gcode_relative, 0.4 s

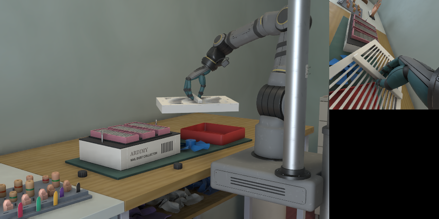R 437 -109 176, 0 1 -100, 72 69 1, 11, tips 13 26 104, 19 49 106, 4 50 105. Base. Camera -517 1225 385, 63 -76 -15, -77 -63 -1

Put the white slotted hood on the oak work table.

G91 G1 X-10.8 Y-96.0 Z-7.6 A-0.1 B0.0 C-13.8 S0.0
